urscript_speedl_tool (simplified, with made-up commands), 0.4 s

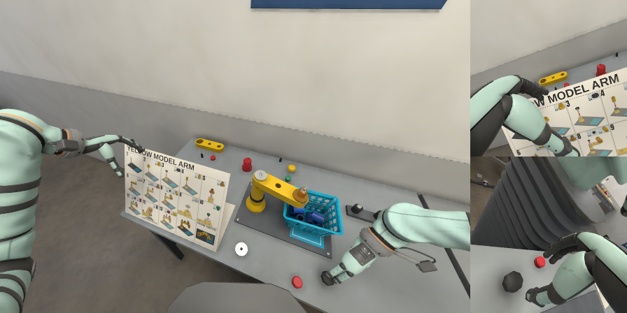R 287 520 91, -1 100 0, -90 -1 -43, 50, tips 13 8 104, 20 71 105, 6 71 105. L -298 321 313, 42 91 -5, -11 0 -99, 81, tips 13 10 103, 18 -89 104, 3 -90 105. Base. Head 2 40. Camera 630, 0 70 72, 100 0 0

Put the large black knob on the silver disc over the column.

right: speedl(in_tool([0.014, 0.004, 0.092, 0.01, -0.01, -0.12]), a=5)
right: rq_move(96)
right: set_thumb([0.000, 0.000, 0.000])
right: set_index([0.000, 0.000, 0.000])
right: set_middle([0.000, 0.000, 0.000])
left: speedl(in_tool([0.000, -0.001, 0.000, 0.00, 0.00, 0.00]), a=5)
left: rq_move(0)
left: set_thumb([0.000, 0.000, 0.000])
left: set_index([0.000, 0.000, 0.000])
left: set_middle([0.000, 0.000, 0.000])
set_base([0.000, 0.000, 0.000])
set_head([0.00, 0.00])
